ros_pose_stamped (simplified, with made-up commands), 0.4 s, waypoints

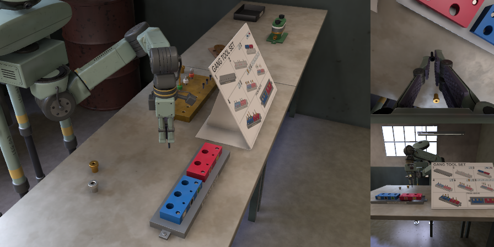R 649 -8 119, -1 0 -100, 42 -91 -1, 9. Base. Camera 1067 -794 767, -34 75 -56, 91 41 -1
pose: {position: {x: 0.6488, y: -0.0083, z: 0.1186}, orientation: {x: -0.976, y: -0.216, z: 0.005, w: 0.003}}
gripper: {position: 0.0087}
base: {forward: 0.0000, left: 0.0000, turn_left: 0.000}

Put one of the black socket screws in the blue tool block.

pose: {position: {x: 0.7393, y: -0.1312, z: 0.1205}, orientation: {x: -0.999, y: -0.041, z: 0.001, w: 0.002}}
gripper: {position: 0.0000}
base: {forward: -0.0002, left: -0.0002, turn_left: 0.000}
